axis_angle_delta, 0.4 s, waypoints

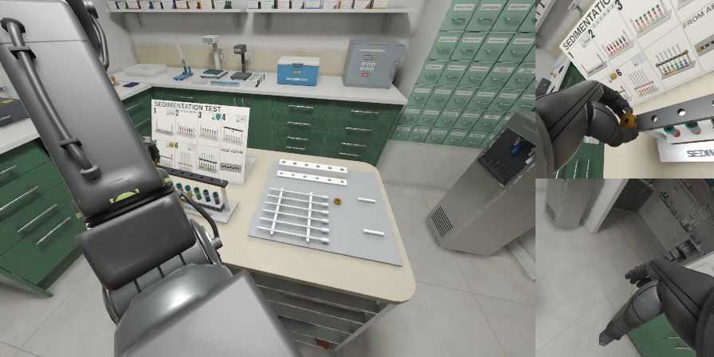R 415 -340 1117, 0 0 -100, 88 -48 0, 81, tips 13 -10 103, 18 89 104, 3 90 105, -11 90 102, -24 88 86. L 106 709 1022, 0 1 -100, -52 -86 0, 20, tips 13 -23 104, 20 -55 106, 5 -55 105, -9 -35 47, -18 -35 43. Base. Head 54 41. Camera 100 68 1402, 45 61 -65, 80 -59 0

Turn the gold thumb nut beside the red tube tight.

right position: 0.1 0.0 0.0; rotation: 0.92 0.40 -0.02 0.4; middle: 0.0 0.0 0.0
left position: -0.2 0.0 -0.1; rotation: -0.01 0.01 -1.00 54.7; gripper: 0.5; thumb: 0.0 -1.1 -0.3; index: -0.1 0.5 -0.1; middle: 0.0 0.5 -0.2; ring: 0.0 0.0 0.0; little: 0.0 0.0 0.0
base: 0.0 0.0 0.0
